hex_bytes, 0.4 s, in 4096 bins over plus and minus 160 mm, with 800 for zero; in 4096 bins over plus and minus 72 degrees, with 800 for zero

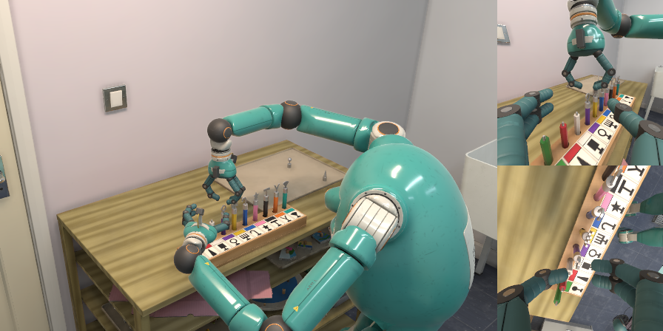R -56 811 1371, 6 100 -5, 91 -8 -41, 29, tips 0 -24 130, 12 22 131, -12 23 131. L -94 790 1264, 15 4 99, 98 7 -16, 80, tips 0 49 145, 12 -48 147, -12 -48 147. Base. Camera 977, 1 45 89, 100 -3 0

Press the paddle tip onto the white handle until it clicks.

7F47FF7E3800800800C3A8008008008008008008008008008008037F88008008005DC800800800800800800800800800800800800
